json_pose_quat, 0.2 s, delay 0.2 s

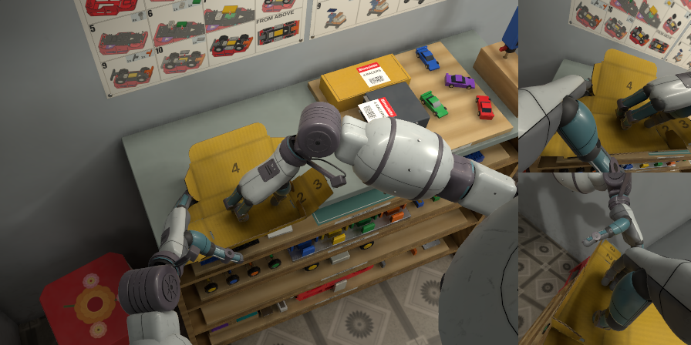R 647 93 823, 15 4 -99, -14 99 2, 56, tips 21 20 153, 30 96 154, 6 96 154. L 620 191 827, 17 -76 -62, -97 -22 1, 119, tips 22 26 146, 29 -150 140, 7 -136 153. Base. Camera 62 267 1863, 53 -16 -83, -28 -96 0
{"right": {"position": [0.647, 0.093, 0.823], "rotation": [0.074, -0.069, 0.995, 0.013], "gripper": 0.056, "thumb": [0.021, 0.020, 0.153], "index": [0.030, 0.096, 0.154], "middle": [0.006, 0.096, 0.154]}, "left": {"position": [0.620, 0.191, 0.827], "rotation": [0.273, 0.706, -0.560, 0.338], "gripper": 0.119, "thumb": [0.022, 0.026, 0.146], "index": [0.029, -0.150, 0.140], "middle": [0.007, -0.136, 0.153]}, "base": [0.000, 0.000, 0.000]}

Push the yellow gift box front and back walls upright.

{"right": {"position": [0.646, 0.093, 0.814], "rotation": [0.072, -0.069, 0.995, 0.014], "gripper": 0.058, "thumb": [0.024, 0.020, 0.153], "index": [0.031, 0.101, 0.155]}, "left": {"position": [0.621, 0.193, 0.826], "rotation": [0.272, 0.699, -0.570, 0.336], "thumb": [0.021, 0.026, 0.144], "index": [0.030, -0.145, 0.142], "middle": [0.006, -0.130, 0.154]}}
